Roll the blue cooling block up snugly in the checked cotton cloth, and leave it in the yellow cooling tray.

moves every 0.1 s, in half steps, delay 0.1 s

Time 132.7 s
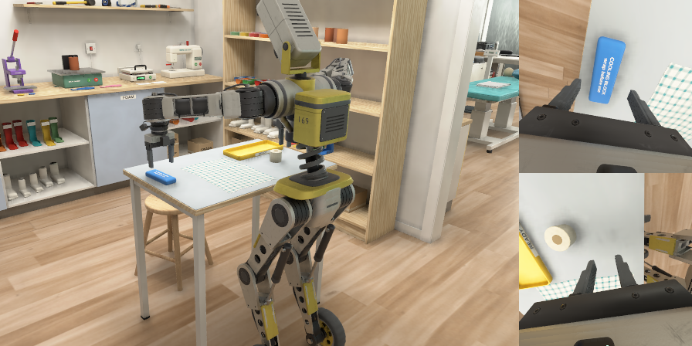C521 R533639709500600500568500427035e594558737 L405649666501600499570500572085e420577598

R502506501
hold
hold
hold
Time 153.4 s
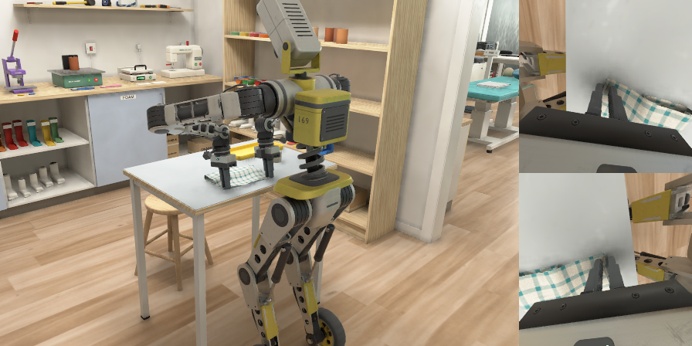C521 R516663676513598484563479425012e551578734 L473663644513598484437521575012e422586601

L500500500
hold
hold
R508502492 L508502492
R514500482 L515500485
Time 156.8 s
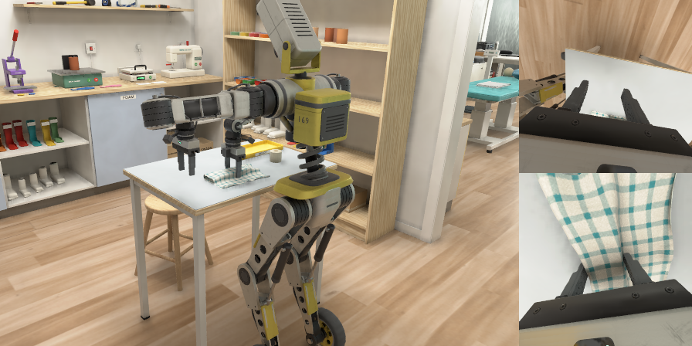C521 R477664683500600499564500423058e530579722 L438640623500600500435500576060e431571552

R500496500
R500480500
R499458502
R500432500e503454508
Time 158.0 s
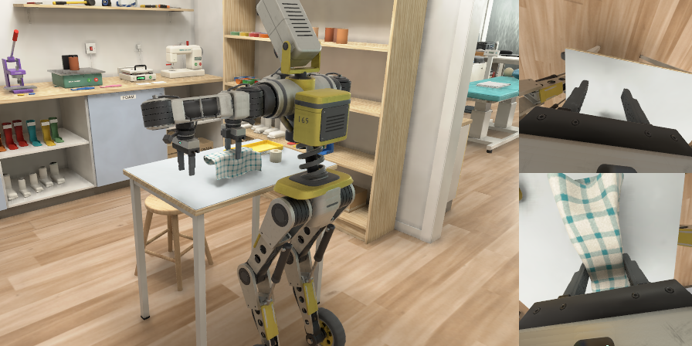C521 R477644683500600499564500423058e532566724 L438640623500600500435500576060e431571552

hold
R501488518502500501500
R504476541
R505462568504500502500
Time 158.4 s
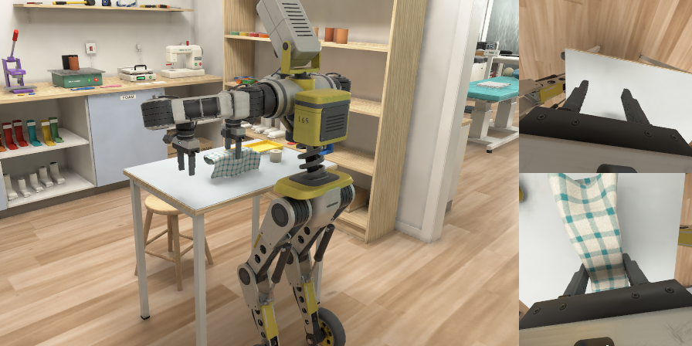C521 R477642685499600500564501423058e534565726 L438640623500600500435500576060e431571552

R505456587503500503500
R505460598505498504500
R508472602505498504500
R507486604505500504500
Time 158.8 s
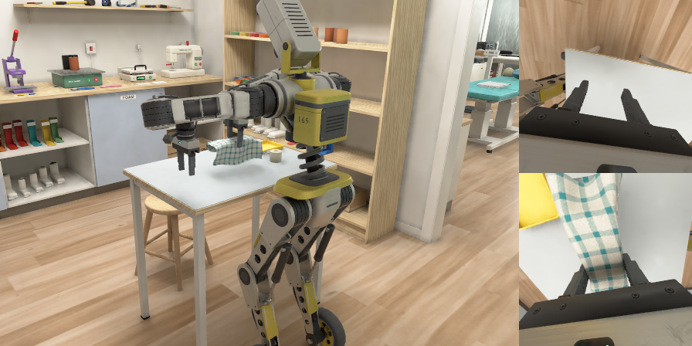C521 R478634704497600503565504424058e545561732 L438640623500600500435500576060e431571552

R505496607505500504500
R507502608505498502500
R507504608505498504500
R507504608505500504500
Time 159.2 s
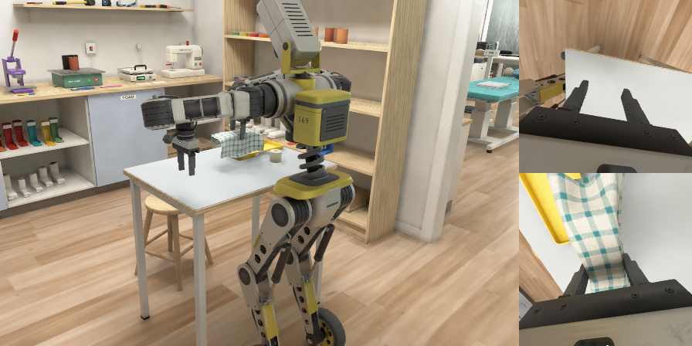C521 R480634724495600506565508425058e552562735 L438640623500600500435500576060e431571552

R507502608505500504500
R507500608507498505500
R507502608507498505500
R507502608505500504500
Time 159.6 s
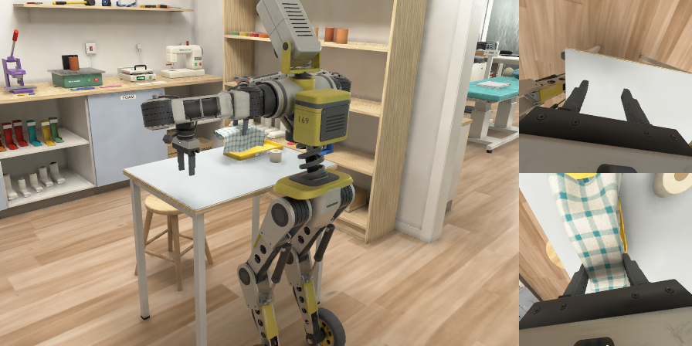C521 R482635751491599510566513426058e557565737 L438640623500600500435500576060e431571552

R505502607505500504500
R505502607507498505500
R507502604
R506502586505500502500
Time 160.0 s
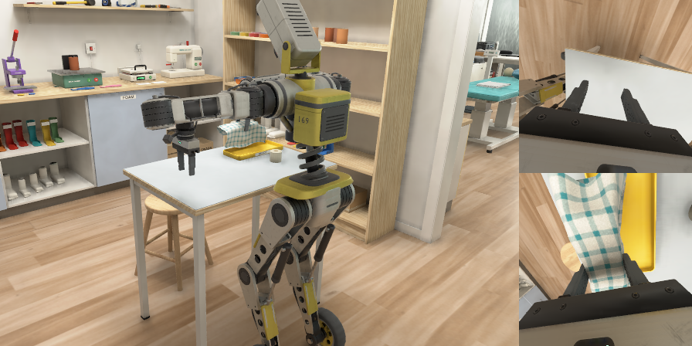C521 R483635771488599512566517426058e555568736 L438640623500600500435500576060e431571552

R502500560
R500498530
R500498509
hold
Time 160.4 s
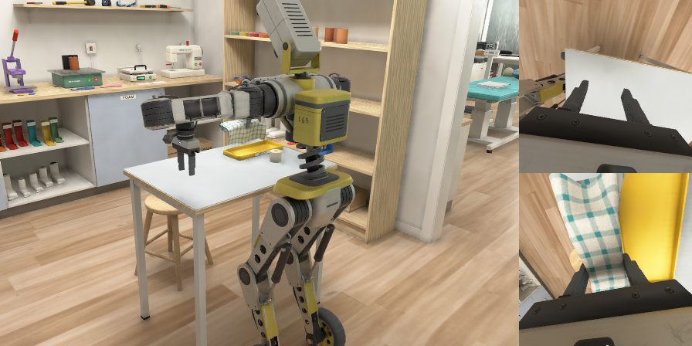C521 R484636785487598514565519427058e548571734 L438640623500600500435500576060e431571552

hold
hold
hold
R500498500
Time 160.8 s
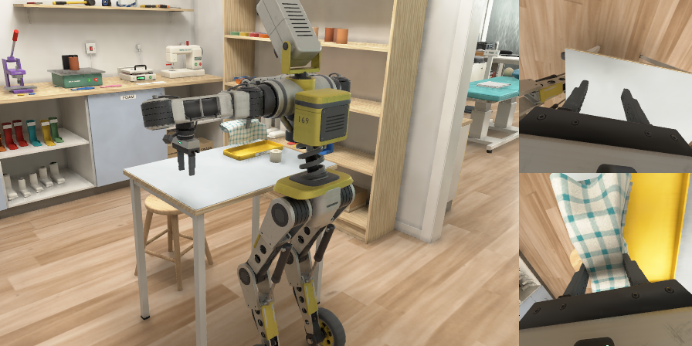C521 R484636785487598515565519427058e549571734 L438640623500600500435500576060e431571552

hold
hold
hold
hold
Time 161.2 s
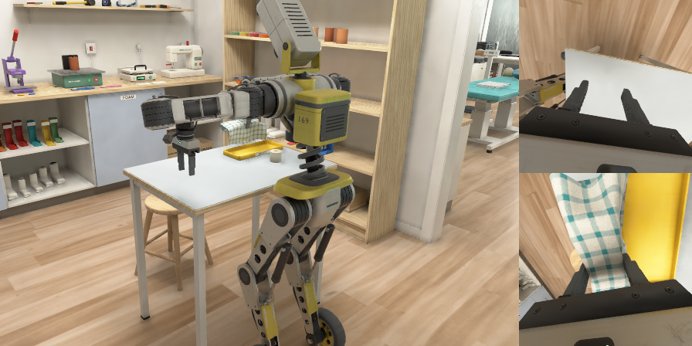C521 R484636785487598515565519427058e548571734 L438640623500600500435500576060e431571552

hold
hold
hold
hold
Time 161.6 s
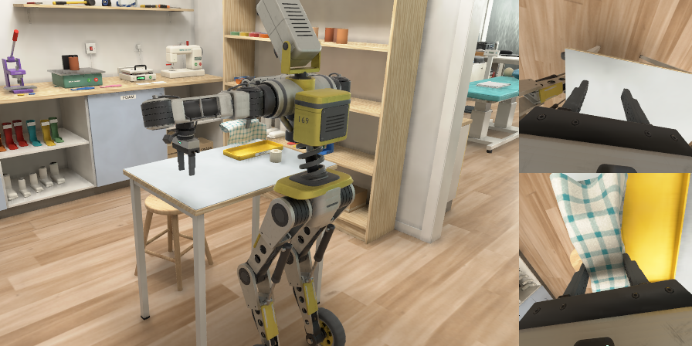C521 R484636785487598515565519427058e548571734 L438640623500600500435500576060e431571552

hold
hold
hold
hold
